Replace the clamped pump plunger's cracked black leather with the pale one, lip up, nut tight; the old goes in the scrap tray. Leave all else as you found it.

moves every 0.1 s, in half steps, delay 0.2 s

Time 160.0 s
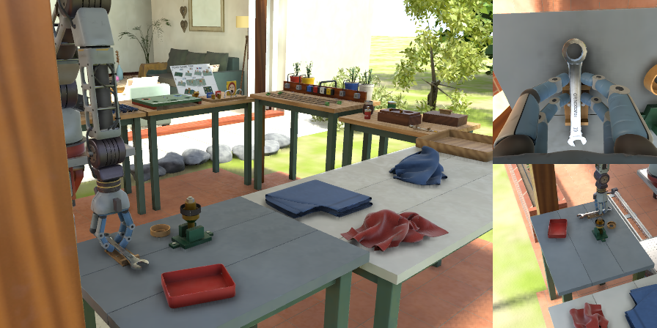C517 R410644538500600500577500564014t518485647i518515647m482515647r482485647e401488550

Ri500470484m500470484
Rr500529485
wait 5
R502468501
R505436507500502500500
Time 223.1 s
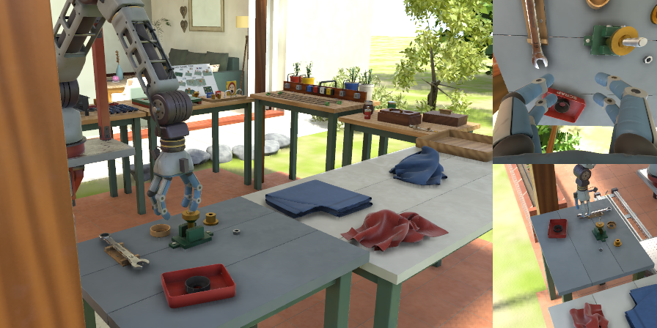C517 R452612529500600499570500571061t519461647i518539647m482538647r482462647e406476568

R456476598502482501500
R457482597502480501500
R458506592502482501500
R463536583500484500500
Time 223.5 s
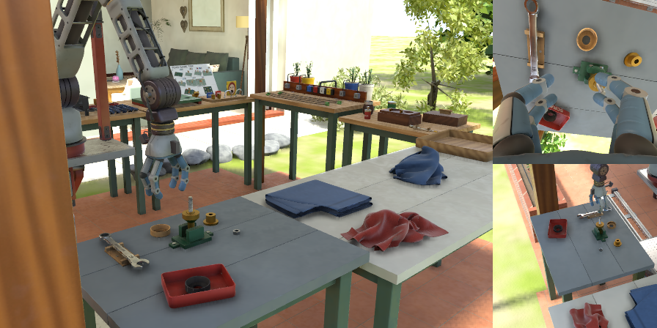C517 R443607550500600500560500580061t519461647i518539647m482538647r482462647e400466581

R475570557500484500500
R487592528502484501500
R495598509502488501500
R499586504500490500500
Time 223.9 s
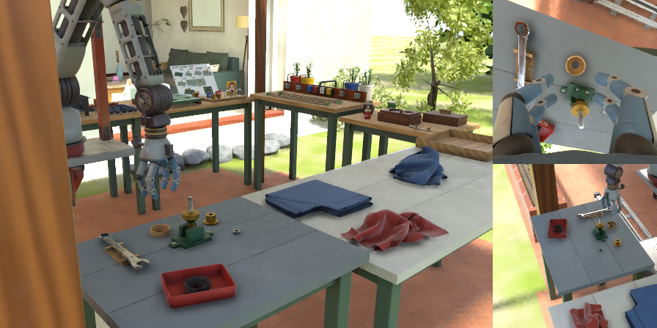C517 R437621563500600500549500587061t519461647i518539647m482538647r482462647e407470581

R500564500500492500500
R500544500
R500520500
hold
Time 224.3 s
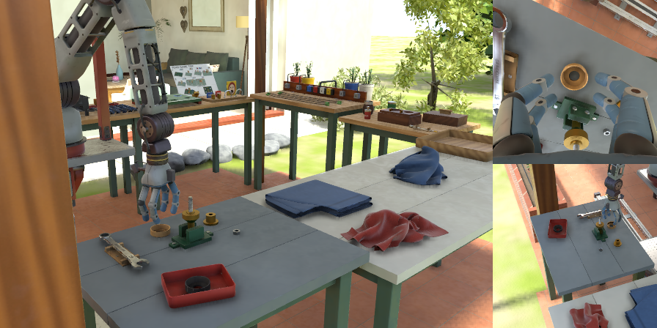C517 R437635563499600500545500590061t519461647i518539647m482538647r482462647e417481576

R500500500
hold
R500502500500498500500
R498516499
R498532499
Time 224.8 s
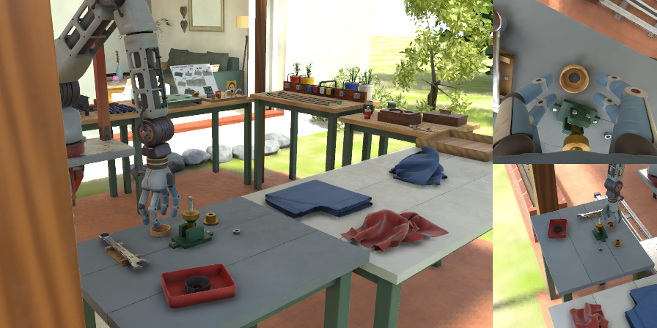C517 R437636563500600500544500590061t519461647i518539647m482538647r482462647e418482575

R500538497
R500536500
R500526500
R500514500
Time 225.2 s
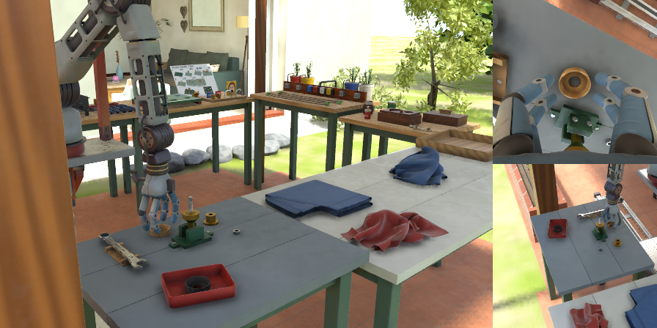C517 R437643563500600500544500590061t519461647i518539647m482538647r482462647e422488573

R500506500
hold
hold
hold
